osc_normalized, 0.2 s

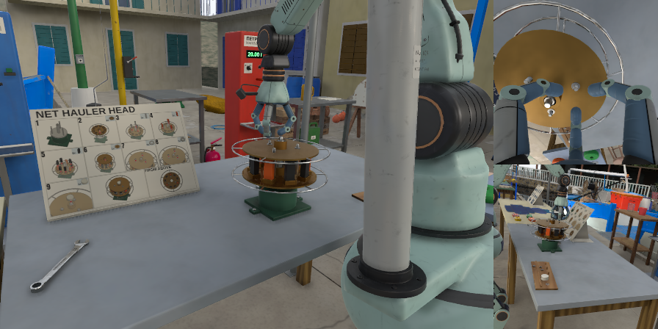R 420 -17 204, 0 0 -100, 64 -77 0, 41, tips 0 -29 134, 25 14 135, -24 14 135. Base. Camera -271 539 403, 78 -54 -31, -56 -83 2

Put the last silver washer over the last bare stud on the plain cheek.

[-0.036, -0.087, 0.167, 0.000, 0.000, 0.000, 0.12, 0.000, -0.023, 0.024, 0.000, 0.000, 0.000, 0.000, 0.000, 0.000, 0.000, 0.000, 0.000]
